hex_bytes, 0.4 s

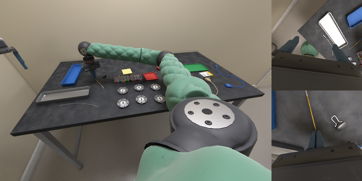R -306 456 670, 0 100 0, 73 0 68, 2. L -543 243 396, 0 100 0, 66 0 76, 110. Camera 491, 0 66 75, 100 -1 0

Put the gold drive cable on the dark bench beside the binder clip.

7F98058DC800800801CF47FB7FF7FD800800801000
